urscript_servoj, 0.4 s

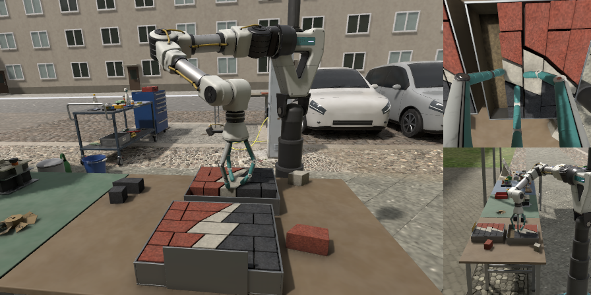R joints 61 88 -89 113 -103 65 83, 328 -413 68, 0 0 -100, -57 82 0, 43, tips 0 -40 199, 20 11 198, -18 10 199. Torso joints 473. Base. Camera 1026 -657 404, -92 26 -28, 28 96 -2
servoj([1.0692, 1.5331, -1.5567, 1.9656, -1.7977, 1.1338, 1.4467])
rq_move(192)
set_thumb([0.000, -0.040, 0.199])
set_index([0.020, 0.011, 0.198])
set_middle([-0.018, 0.010, 0.199])
set_torso([0.473])
set_base([0.000, 0.000, 0.0000])

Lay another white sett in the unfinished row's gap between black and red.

servoj([1.0945, 1.5122, -1.5252, 1.9565, -1.7777, 1.1848, 1.4483])
rq_move(142)
set_thumb([0.000, -0.055, 0.200])
set_index([0.041, 0.024, 0.200])
set_middle([-0.040, 0.023, 0.199])
set_base([0.000, 0.000, -0.0001])
